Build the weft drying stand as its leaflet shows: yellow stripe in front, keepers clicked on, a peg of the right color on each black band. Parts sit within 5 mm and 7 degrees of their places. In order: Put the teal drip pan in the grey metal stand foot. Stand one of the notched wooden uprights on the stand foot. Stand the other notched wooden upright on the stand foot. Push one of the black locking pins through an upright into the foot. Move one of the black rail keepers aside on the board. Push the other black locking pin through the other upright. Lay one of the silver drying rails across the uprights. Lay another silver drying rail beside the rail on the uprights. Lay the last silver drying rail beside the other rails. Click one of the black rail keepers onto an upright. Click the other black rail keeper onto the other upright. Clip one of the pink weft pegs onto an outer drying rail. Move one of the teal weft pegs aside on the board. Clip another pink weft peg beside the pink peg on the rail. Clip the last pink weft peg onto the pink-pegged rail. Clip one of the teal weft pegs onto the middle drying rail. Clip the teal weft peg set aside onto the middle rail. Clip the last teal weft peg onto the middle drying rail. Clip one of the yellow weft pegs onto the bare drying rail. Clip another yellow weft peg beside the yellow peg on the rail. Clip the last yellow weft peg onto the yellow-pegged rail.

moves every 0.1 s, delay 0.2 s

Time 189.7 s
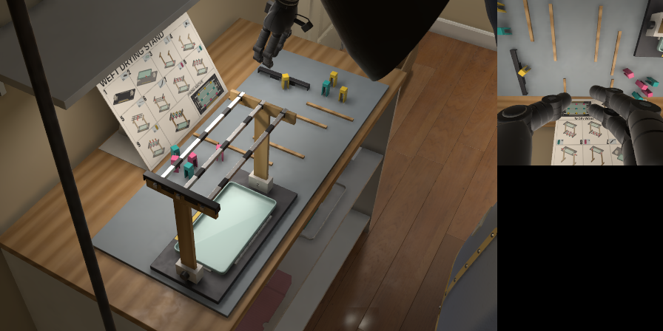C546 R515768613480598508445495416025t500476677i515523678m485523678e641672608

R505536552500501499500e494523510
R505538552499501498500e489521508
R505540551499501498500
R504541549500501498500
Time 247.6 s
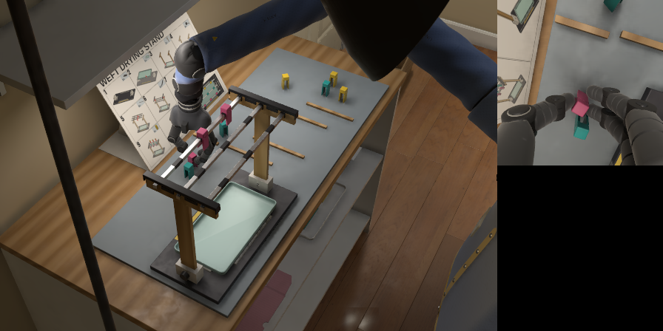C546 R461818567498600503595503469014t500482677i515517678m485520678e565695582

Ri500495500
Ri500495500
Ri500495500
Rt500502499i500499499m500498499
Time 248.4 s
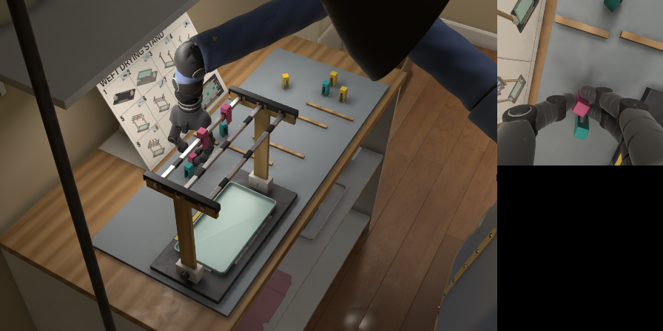C546 R461818567498600503595503469008t500484676i515508677m485520678e565695582

Rm500492497
hold
hold
R502495500500497500500
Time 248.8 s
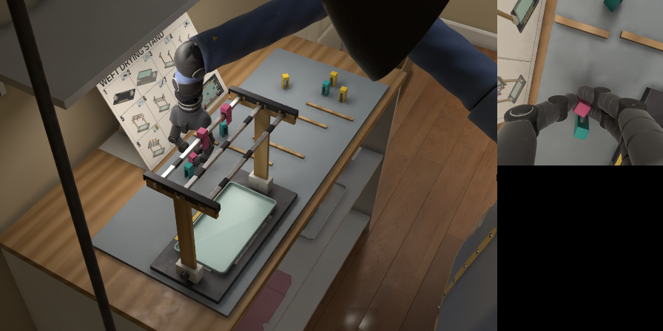C546 R461818567498600503595503469005t500485676i515505676m485520678e565695582

R503492501500493500500
R505492503500489500500
R507495505500487500500
R509496506500486500500
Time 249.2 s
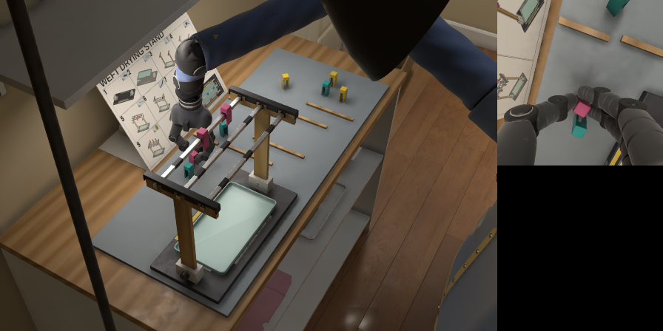C546 R461816567498600503597503475005t500485676i515505676m485520678e565694582

R509495506500485500500e507503508
R508496507500483500500e508509511
R508498507500483500500e508507510
R509500507500483500500
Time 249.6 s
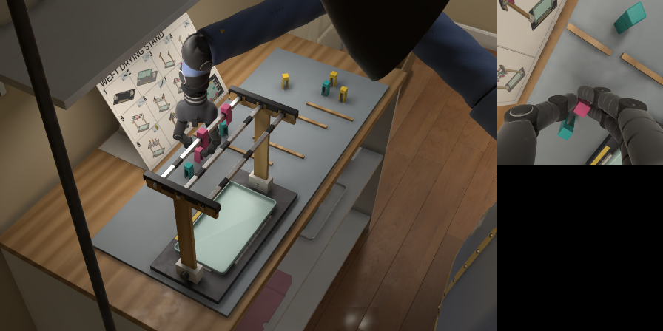C546 R465815570497600502600503497005t500485676i515505676m485520678e569692585

R508499506500483500500
R509501506500484500500e506507508
R508501506500485500500e507513511
R508502506500487500500e506511509
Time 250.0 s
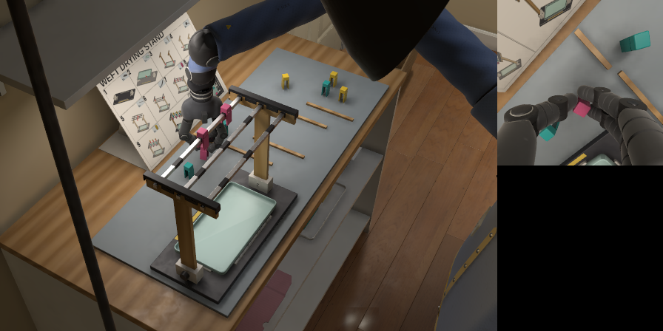C546 R468815574496600501597503522005t500485676i515505676m485520678e573692588

R506501505500488500500
R505500503500490500500
R503500501500493500500
R502501499500496500500
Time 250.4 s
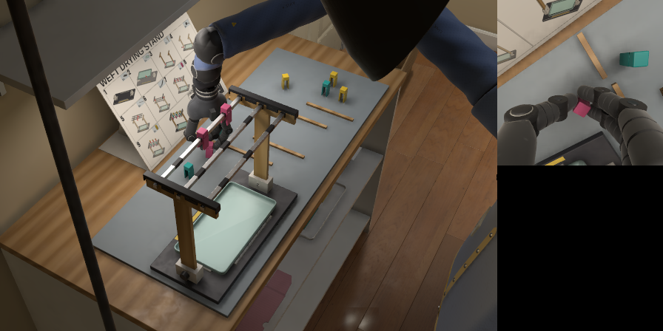C546 R471817577496600501591503541005t500485676i515505676m485520678e576694592

R501503499
hold
hold
hold
